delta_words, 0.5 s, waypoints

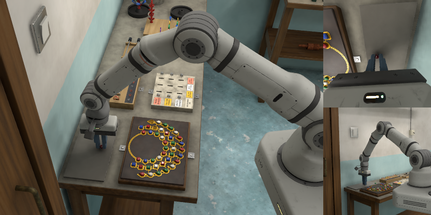R -168 965 791, 0 100 0, -100 0 7, 11. Base. Camera 995, 2 70 71, 100 -3 0

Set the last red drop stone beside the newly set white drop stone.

R right 45 up 29 away 31 cw 30 close 11 B500500500
